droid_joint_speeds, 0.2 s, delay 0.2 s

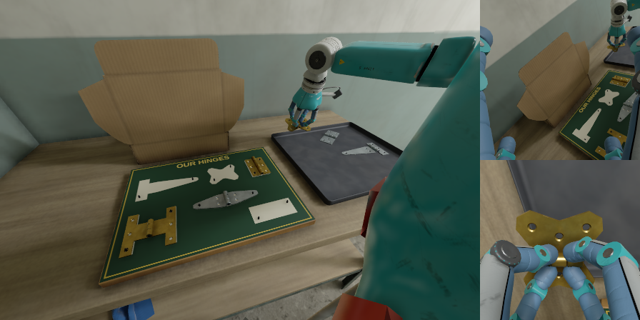R joints -2 60 1 92 -131 78 91, 368 -611 89, 19 -17 -97, 0 98 -18, 11, tips 0 -12 120, 13 0 122, 0 13 122, -13 0 122. L joints 33 41 -11 135 -98 56 -71, 378 83 460, 30 -94 -17, -86 -35 36, 126, tips 0 73 123, 73 0 123, 0 -73 123, -73 0 123. Torso joints 574. Base. Head -47 38. Camera 135 -63 361, 54 -57 -62, -73 -68 0

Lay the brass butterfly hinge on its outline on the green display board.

[-0.07, -0.28, -0.23, 0.60, -0.66, -0.08, 0.41, 1.00, 0.000, 0.000, 0.000, 0.000, 0.000, 0.000, 0.000, 0.000, 0.000, 0.000, 0.000, 0.000, 0.00, 0.00, 0.00, 0.00, 0.00, 0.00, 0.00, 0.00, 0.000, 0.000, 0.000, 0.000, 0.000, 0.000, 0.000, 0.000, 0.000, 0.000, 0.000, 0.000, 0.001, 0.000, 0.000, 0.00, 0.00, 0.00]
